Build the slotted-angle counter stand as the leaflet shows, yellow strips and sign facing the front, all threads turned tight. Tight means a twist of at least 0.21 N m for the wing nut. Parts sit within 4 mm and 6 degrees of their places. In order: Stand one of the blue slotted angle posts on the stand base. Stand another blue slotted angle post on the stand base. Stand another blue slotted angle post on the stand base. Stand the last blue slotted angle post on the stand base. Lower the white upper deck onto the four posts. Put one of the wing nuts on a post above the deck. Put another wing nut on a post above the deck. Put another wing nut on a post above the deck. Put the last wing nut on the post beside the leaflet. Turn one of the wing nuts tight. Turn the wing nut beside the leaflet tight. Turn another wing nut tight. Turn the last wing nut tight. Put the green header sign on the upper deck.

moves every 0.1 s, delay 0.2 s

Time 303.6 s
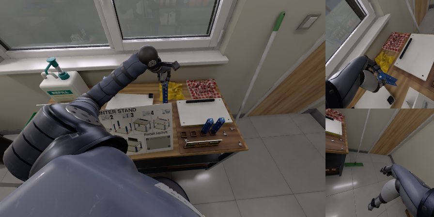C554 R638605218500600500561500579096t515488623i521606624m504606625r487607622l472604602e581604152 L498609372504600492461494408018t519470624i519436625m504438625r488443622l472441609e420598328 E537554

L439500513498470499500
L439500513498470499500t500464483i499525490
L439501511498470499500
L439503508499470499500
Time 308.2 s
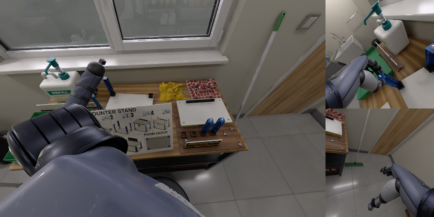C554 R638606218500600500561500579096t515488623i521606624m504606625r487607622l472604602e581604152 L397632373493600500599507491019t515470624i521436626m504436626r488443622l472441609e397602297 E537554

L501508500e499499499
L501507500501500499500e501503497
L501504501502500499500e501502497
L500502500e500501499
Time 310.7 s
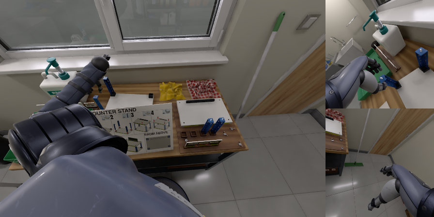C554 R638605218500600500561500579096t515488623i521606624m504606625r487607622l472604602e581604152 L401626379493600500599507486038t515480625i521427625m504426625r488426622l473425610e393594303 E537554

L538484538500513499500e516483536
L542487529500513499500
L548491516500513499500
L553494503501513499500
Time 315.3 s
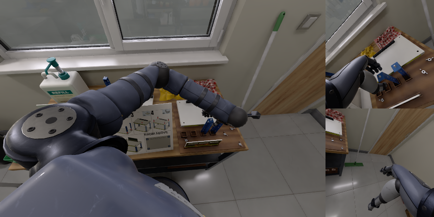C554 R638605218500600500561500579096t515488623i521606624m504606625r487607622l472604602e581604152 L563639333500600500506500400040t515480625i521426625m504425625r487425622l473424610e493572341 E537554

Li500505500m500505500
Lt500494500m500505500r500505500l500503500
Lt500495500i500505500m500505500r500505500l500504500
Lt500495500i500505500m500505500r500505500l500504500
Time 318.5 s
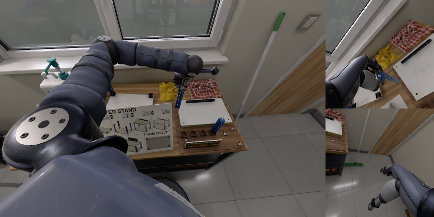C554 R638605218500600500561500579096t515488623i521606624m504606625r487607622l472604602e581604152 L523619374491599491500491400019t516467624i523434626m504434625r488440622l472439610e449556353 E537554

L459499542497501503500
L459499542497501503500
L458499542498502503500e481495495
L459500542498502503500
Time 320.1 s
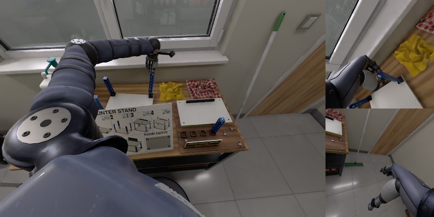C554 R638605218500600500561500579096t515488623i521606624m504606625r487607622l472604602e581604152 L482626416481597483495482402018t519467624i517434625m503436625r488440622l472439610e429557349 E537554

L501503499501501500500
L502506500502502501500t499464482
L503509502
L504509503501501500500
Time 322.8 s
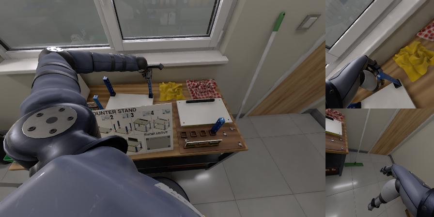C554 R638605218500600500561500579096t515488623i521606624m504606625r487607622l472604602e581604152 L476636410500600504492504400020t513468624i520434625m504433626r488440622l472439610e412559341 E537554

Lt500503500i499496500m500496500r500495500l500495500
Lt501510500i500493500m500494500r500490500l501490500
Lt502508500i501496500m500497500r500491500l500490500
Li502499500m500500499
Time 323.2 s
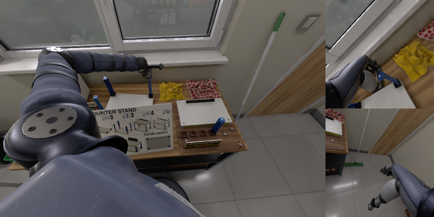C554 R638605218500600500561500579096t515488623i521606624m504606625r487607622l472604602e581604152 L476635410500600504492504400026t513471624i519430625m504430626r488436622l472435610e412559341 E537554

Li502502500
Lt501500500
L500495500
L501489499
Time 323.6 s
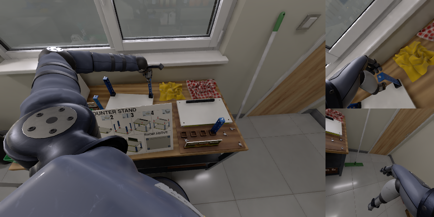C554 R638605218500600500561500579096t515488623i521606624m504606625r487607622l472604602e581604152 L476635411500600504492504400037t514479624i521427626m504428625r488427622l472425610e412559341 E537554

L504479497
L508470494t500502500i500498500m500498500r500498500l500498500
L517466487500499500500
L526467481
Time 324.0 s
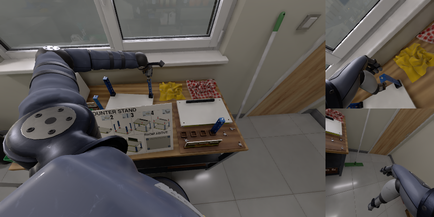C554 R638605218500600500561500579096t515488623i521606624m504606625r487607622l472604602e581604152 L477629410501600504492504400036t515479624i521428626m504428625r488427622l472425610e411557340 E537554

L536475474499498500500e513493509
L543484469
L548492466499498501500
L550497465499498501500
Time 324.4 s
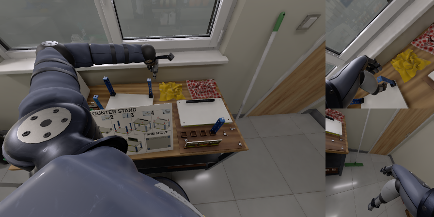C554 R638605218500600500561500579096t515488623i521606624m504606625r487607622l472604602e581604152 L489617400501600503494503400040t515481624i521426626m504426625r487425622l472423610e413554342 E537554

L550500464499498500500e541502517
L550501463499498500500
L550501464499498500500
L550502463499498500500
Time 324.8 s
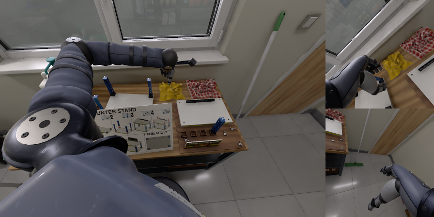C554 R638605218500600500561500579096t515488623i521606624m504606625r487607622l472604602e582604152 L513615383500600503498503400040t515481624i521426626m504426625r487425622l472423610e432555350 E537554

L549505464e552505507
L549507464500498500500
L549510464500498500500
L549511464499498500500
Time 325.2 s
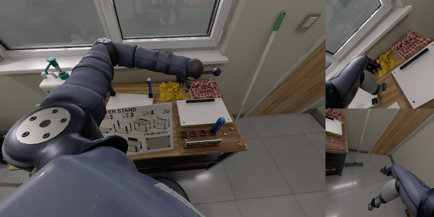C554 R638605218500600500561500579096t515488623i521606624m504606625r487607622l472604602e581604152 L531617369500600502500502400040t515481624i521426626m504426625r487425622l472423610e449558353 E537554

L549511465499498500500e556510490
L548512464499498500500e557510485
L548512464500498500500e555509481
L548511465500498500500
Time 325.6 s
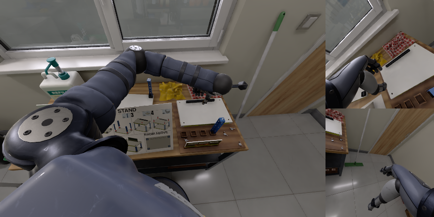C554 R638605218500600500561500579096t515488623i521606624m504606625r487607622l472604602e581604152 L553622353500600501504501400040t515481624i521426626m504426625r487425622l472423610e473563350 E537554

L543510468
L537509473500499499500
L526506481500499499500
L516504488
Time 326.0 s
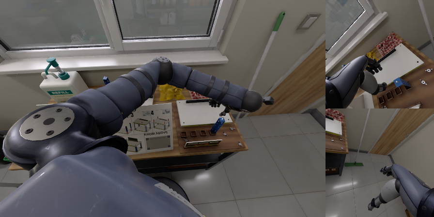C554 R638605218500600500561500579096t515488623i521606624m504606625r487607622l472604602e581604152 L572626339499600501506501400040t515481624i521426626m504426625r487425622l472423610e495567341 E537554

L507501495
hold
hold
L499503500
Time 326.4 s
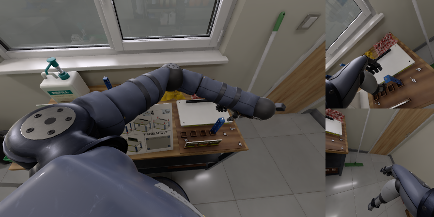C554 R638605218500600500561500579096t515488623i521606624m504606625r487607622l472604602e581604152 L578628334500600500507501400040t515481624i521426626m504426625r487425622l472423610e504569335 E537554

L500508500e501501499
L500514500499500500500e499504499
L500517500e499507498
L499519500e500509497
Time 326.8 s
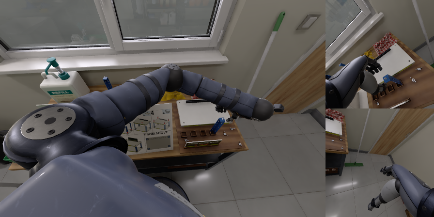C554 R638605218500600500561500579096t515488623i521606624m504606625r487607622l472604602e581604152 L578630334500600500507500400040t515481624i521426626m504426625r487425622l472423610e504570334 E537554

L500518500500500499500
L500513500
L500508500
hold
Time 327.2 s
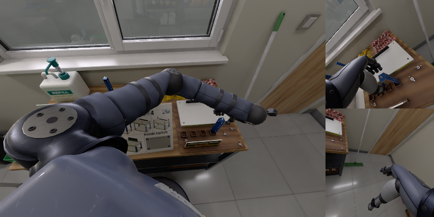C554 R638605218500600500561500579096t515488623i521606624m504606625r487607622l472604602e581604152 L578638334500600500507499400040t515481624i521426626m504426625r487425622l472423610e504573333 E537554

hold
Lt500496500i500505500m500504500r500505500l500503500
L499500500t500495500l500504500
Li500506500m500504500r500505500
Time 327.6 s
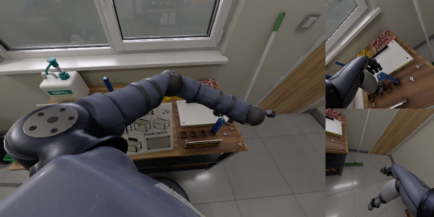C554 R638605218500600500561500579096t515488623i521606624m504606625r487607622l472604602e581604152 L578639334501600499507499400040t515481624i521426626m504426625r487425622l472423610e504574333 E537554

Lt500496500i500506500m500504500r500506500l500504500
Lt500497500i500506500m500504500r500505500l500504500
Lt500497501i500506500m500504501r500506500l500504500
Lt500497500i500506499m500504500r500506500l500505500
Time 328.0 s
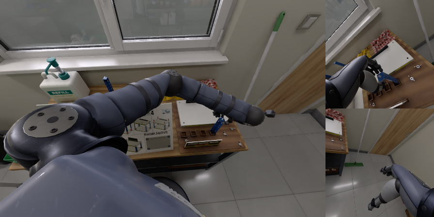C554 R638605218500600500561500579096t515488623i521606624m504606625r487607622l472604602e581604152 L578639334501600500507500400028t515475624i521433626m504431625r487433622l472428610e504574333 E537554

Lt500496500i500501500m500505500r500506500l500505500
Lt500501500m500506500r500506500l500506500
Lt500499500i500501500m500501500r500503500l500507500
Lt501483495i499510497m500503498
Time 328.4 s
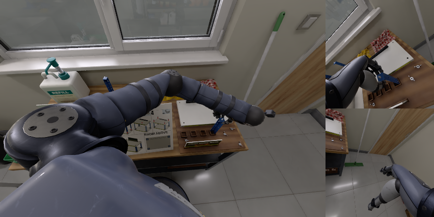C554 R638605218500600500561500579096t515488623i521606624m504606625r487607622l472604602e581604152 L578639334501600500507499400023t515474625i521437626m504436625r487440622l472434610e504574333 E537554

Lt503467488i499517494m501506497
Lt505458480i499522490m501510495
Lt505461481i499523490m501511495
Lt505461482i499525490m500513495r500501500l500501500
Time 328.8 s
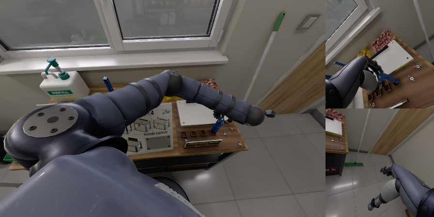C554 R638605218500600500561500579096t515488623i521606624m504606625r487607622l472604602e581604152 L578639334501600500507500400019t515470624i521437626m504436625r487442622l472440610e504574333 E537554

Lt505463482m500514494
hold
Lt505466483i493513494m501523490r500503500l501503500
Lt506470485i494506497m502529488
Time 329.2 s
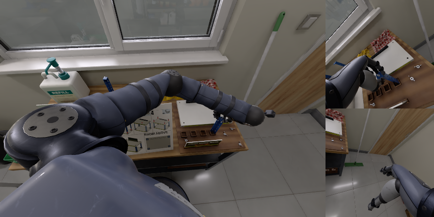C554 R638605218500600500561500579096t515488623i521606624m504606625r487607622l472604602e581604152 L578639334501600500507500400008t515463622i526450622m503430627r488443622l472441610e504574333 E537554

Lt505477490i495503499m502528489
Lt505482493i499502500
L499500499
Lt506477490i499503499m504528487r501502499
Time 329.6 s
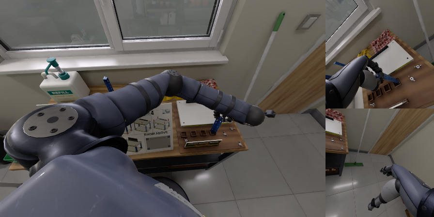C554 R638605218500600500561500579096t515488623i521606624m504606625r487607622l472604602e581604152 L578639334501600500507500400007t514461622i521451622m501429628r487444622l473444610e504574333 E537554

Lt506472486i499505498m505528487
Lt507468483i499506497m506529486r501500500
Lt503483494i500503499m504515495
Lt500501500i501500500m497502499r500501500
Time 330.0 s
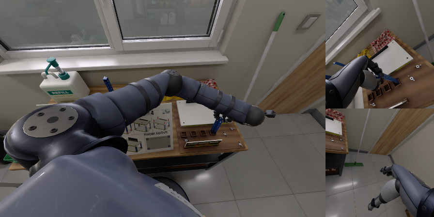C554 R638605218500600500561500579096t515488623i521606624m504606625r487607622l472604602e581604152 L578639334501600500506500400007t514463622i520451622m502430627r487445622l473444610e504574333 E537554

Lt500502500i500499500m499499500r500499500l500498500
Lt500503500i500497500m498498500r500497500l500497500
Lt500503500i500495500m498497499r500495500l500495500
Lt501509501i500486502m499495499r500488500l499488500
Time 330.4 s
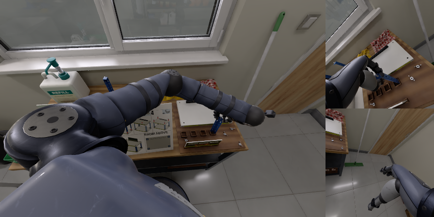C554 R638605218500600500561500579096t515488623i521606624m504606625r487607622l472604602e581604152 L578639334501600500507500400010t514465623i521451622m501428628r486445622l473443610e504574333 E537554

Lt501514501i500479502m501492497r499479500l500484500
Li500473502m502494497r502480499l499487500
Lt501508501i499476501m505499497r501484499l500491499
Li499483500m505503498r503490499
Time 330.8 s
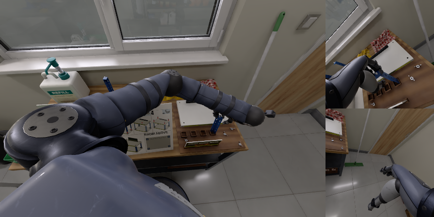C554 R638605218500600500561500579096t515488623i521606624m504606625r487607622l472604602e581604152 L578639334501600500507500400033t514475624i521435624m500418626r485430622l472429610e504574333 E537554

Li498490500m504506499r503494499
Li499499500m502506499r502499500
Li500508501m500506501r500506501
Li501511501m499505501r499507501
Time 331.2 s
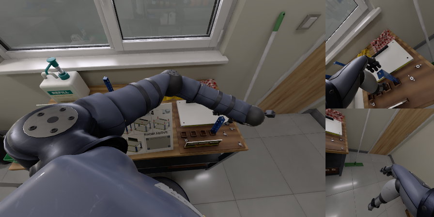C554 R638605218500600500561500579096t515488623i521606624m504606625r487607622l472604602e581604152 L578639334501600500507499400048t515480624i520414625m505420624r489417620l472423609e504574333 E537554

Lr499506501
hold
Li500502500
hold
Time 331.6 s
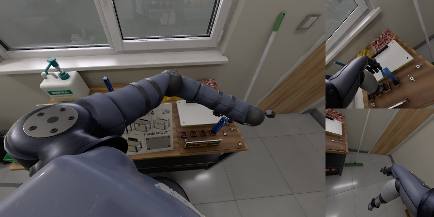C554 R638605218500600500561500579096t515488623i521606624m504606625r487607622l472604602e581604152 L578639334501600500507499400041t515480624i521424626m504425625r488424621l472423609e504574333 E537554

hold
L501500501500500501500
L503500501500500502500
L507500501500500504500
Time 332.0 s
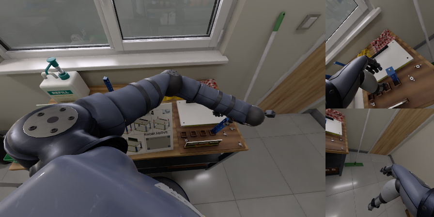C554 R638605218500600500561500579096t515488623i521606624m504606625r487607622l472604602e581604152 L578639334500600500507500400040t515480624i521426626m504426625r488425621l472423609e504574333 E537554

L511501501499500507500
L513501501499500509500
L514501501499500509500
L511501501500500507500
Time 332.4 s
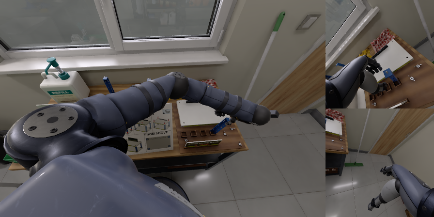C554 R638605218500600500561500579096t515488623i521606624m504606625r487607622l472604602e581604152 L581639335492600499507499400040t515480624i521426626m504426625r488425621l472423609e508574329 E537554

L507500501500500504500
L503500501500500502500
hold
L500500500
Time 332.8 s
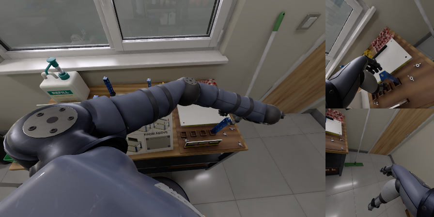C554 R638606218500600500561500579096t515488623i521606624m504606625r487607622l472604602e581604152 L585640335483599498507499400040t515480624i521426626m504426625r488425621l472423609e516573322 E537554

Li500501500l500502500
Lt500495500i500506500m500504500r500505500l500506500
Ll500506500
Li500506500m500504500r500505500l500506500
Lt500496500i500506500m500504501r500505500l500506500
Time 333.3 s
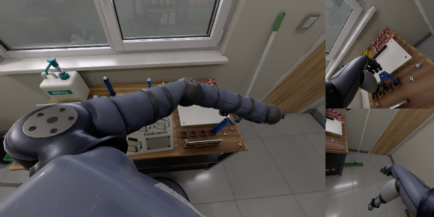C554 R638605218500600500561500579096t515488623i521606624m504606625r487607622l472604602e581604152 L585640335483599498507499400038t515480624i521427626m504426625r488426622l472425609e517573321 E537554

Lt500496500i500506500m500504501r500505500
Lt500496500i500506500m500505500r500505500l501505500
Lt500495500i500506500m500506500r500505500l501505500
Lt499500500i500501500m500506500r500505500
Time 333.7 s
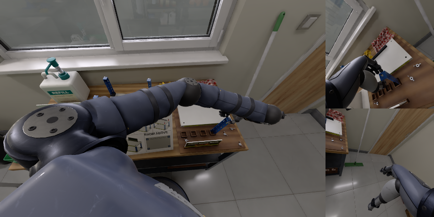C554 R638605218500600500561500579096t515488623i521606624m504606625r487607622l472604602e581604152 L585640335483599498507499400026t515474625i521435626m504432626r488433622l472433609e517573321 E537554

Li500500499m500505500r500505500l500504500
Lt500500499m500506499r500505500l500504500
Lm500506499r500505500l500504500
Lt501489498i500506499m500502499
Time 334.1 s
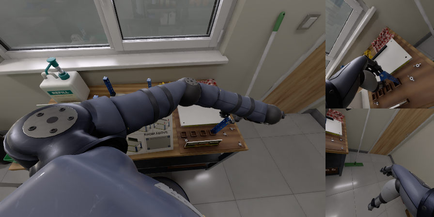C554 R638605218500600500561500579096t515488623i521606624m504606625r487607622l472604602e581604152 L585640335483599498507499400022t515475625i521436626m504438626r488439622l473438609e517573321 E537554

Lt501479494i499511497m500503498
Lt502472491i499515495m500505497
Lt503471489i499519493m501507497
Lt503469488i499522492
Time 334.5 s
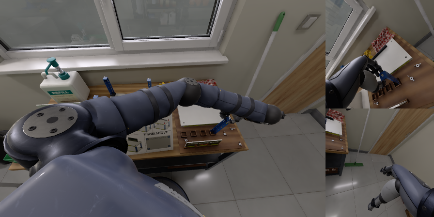C554 R638605218500600500561500579096t515488623i521606624m504606625r487607622l472604602e581604152 L585640335483599498507499400017t515471624i521436626m504442624r488444622l473442609e517573321 E537554

Lt504467485i499526489
Lt504464483i499529488
hold
L498500500500500499500t504467485i500530488m500504499r500503500l500503500
L496499499500499498500t503472489i500527490m500502500
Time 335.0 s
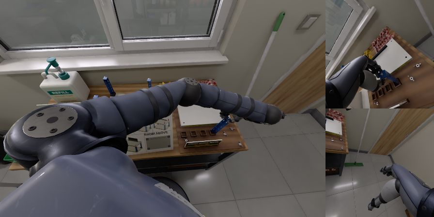C554 R638605218500600500561500579096t515488623i521606624m504606625r487607622l472604602e581604152 L585640335483599498507500400012t515468623i519434626m505446623r488444622l473442609e517573321 E537554

L492499499501499496500t504469486i499530488m500503499
L490499498501500494500t505466483i498532486
L488499499501500493500t505473488i500529489m500499500
L488499498501499492500t505475490i498527490m500498501
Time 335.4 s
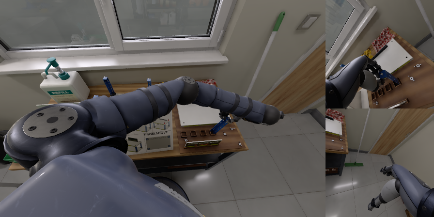C554 R638605218500600500561500579096t515488623i521606624m504606625r487607622l472604602e581604152 L583639335486599499508500400011t514467623i520434626m505448623r488446622l473445609e514573323 E537554

L488499498501499492500
L487499497501499492500t506475490
L489499498501500494500
L492500498501500496500
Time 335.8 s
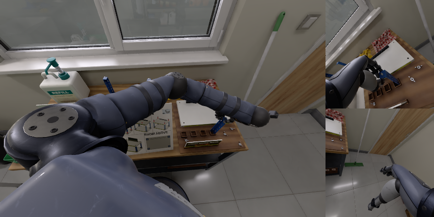C554 R638605218500600500561500579096t515488623i521606624m504606625r487607622l472604602e581604152 L578639334499600502509502400012t514467623i519433627m504447623r488447622l473445609e504575332 E537554

L495500499500500497500t504473489i502530489
L498501499t504469486i502532487m500500501
Lt504466483i503534485m500501500
Lt503464482i505535484
